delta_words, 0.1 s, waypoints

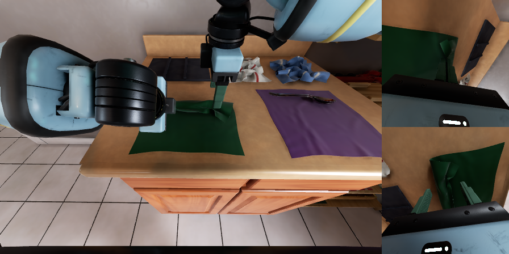R 65 192 290, 1 99 12, -2 12 -99, 70. L -79 243 286, 0 70 72, 4 -71 70, 2. Base. Head 0 49. Camera 1167, 0 75 66, 100 0 0

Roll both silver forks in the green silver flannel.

R left 2 down 2 away 8 tipnear 7 open 4 L right 0 close 2 B500500500 E501500
